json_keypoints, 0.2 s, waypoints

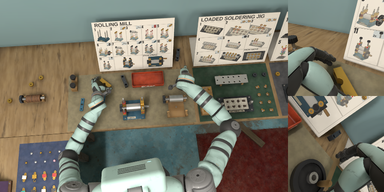R 620 -293 72, -2 -21 -98, 99 -11 0, 81, tips 13 -10 103, 18 88 105, 3 89 105. L 643 149 32, 51 -49 -71, -69 -73 0, 81, tips 12 10 103, 18 -89 104, 4 -90 105. Base. Camera 99 -22 1364, 32 -3 -95, -8 -100 1
{"right": {"points": [622.8, -268.2, 188.9, 570.1, -287.8, 71.6, 670.1, -298.4, 71.5], "thumb": [12.8, -10.4, 102.9], "index": [17.6, 87.7, 104.7], "middle": [3.5, 89.3, 105.1]}, "left": {"points": [581.8, 207.3, 117.0, 608.8, 112.6, 32.0, 678.0, 185.6, 32.1], "thumb": [12.4, 10.3, 103.1], "index": [17.6, -89.1, 103.9], "middle": [3.5, -89.7, 105.1]}, "base": [0.0, 0.0, 0.000]}

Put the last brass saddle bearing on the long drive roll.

{"right": {"points": [622.3, -267.4, 189.5, 569.6, -287.0, 72.1, 669.6, -297.6, 72.1], "thumb": [13.0, -11.0, 102.7], "index": [17.8, 89.4, 103.8], "middle": [3.5, 89.5, 105.0]}, "left": {"points": [587.5, 201.7, 103.4, 614.6, 107.1, 18.2, 683.2, 180.8, 17.7], "thumb": [12.5, 10.2, 102.8], "index": [17.5, -88.6, 104.0], "middle": [3.7, -89.4, 104.7]}, "base": [-0.7, 0.0, 0.000]}
